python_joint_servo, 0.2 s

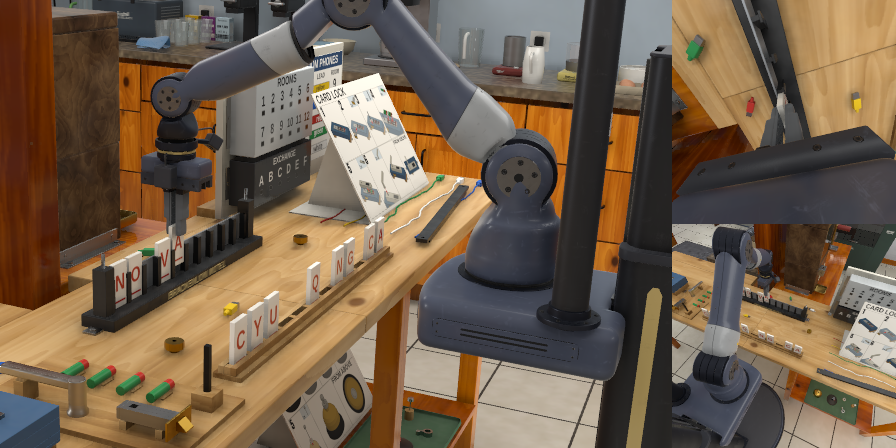R joints -11 52 64 0 64 -79, 608 111 903, 0 0 -100, -100 0 0, 7. Torso joints 498. Base. Camera -239 1512 1389, 36 -89 -28, -92 -38 5
arm.servo_j([-0.199, 0.907, 1.116, 0.002, 1.117, -1.375])
arm.gripper.move(0.007)
torso.move(0.498)
base.move(0.000, 0.000, 0.000)

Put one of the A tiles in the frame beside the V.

arm.servo_j([-0.199, 0.929, 1.125, 0.002, 1.084, -1.374])
arm.gripper.move(0.000)
